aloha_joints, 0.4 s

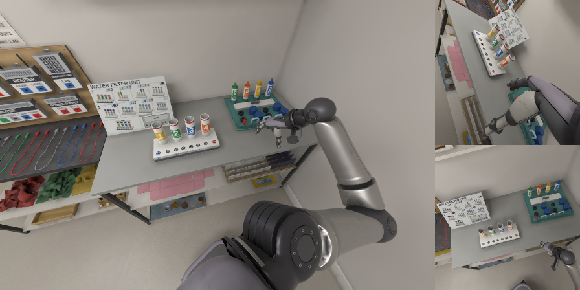R joints 125 132 88 125 -91 -87 -7, 268 -435 264, 0 0 -100, 100 0 0, 81, tips 13 -11 103, 20 89 104, 5 90 105, -9 34 56. Torso joints 765. Base. Head -40 50. Camera 107 -45 673, 49 -42 -77, -65 -76 0
[2.186, 2.310, 1.537, 2.181, -1.586, -1.512, -0.129, 1.00, 0.013, -0.011, 0.103, 0.020, 0.089, 0.104, 0.005, 0.090, 0.105, -0.009, 0.034, 0.056, 0.765, 0.000, 0.000, 0.000, -0.703, 0.879]

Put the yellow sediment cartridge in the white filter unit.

[2.185, 2.308, 1.534, 2.182, -1.588, -1.510, -0.126, 1.00, 0.013, -0.010, 0.103, 0.020, 0.089, 0.104, 0.005, 0.090, 0.105, -0.009, 0.034, 0.055, 0.765, 0.006, -0.082, 0.183, -0.704, 0.879]
